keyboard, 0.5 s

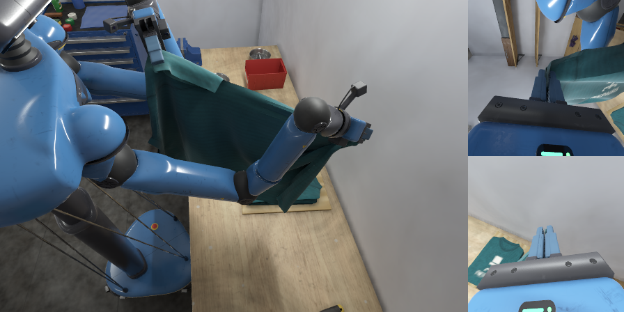R 353 510 447, 81 53 26, 51 -39 -77, 6. L -165 371 531, 32 20 -92, 4 97 23, 8. Base. Camera 1991, 2 81 58, 100 -3 0

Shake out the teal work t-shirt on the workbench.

R> x1 L> x2 B 17 -13 3.3
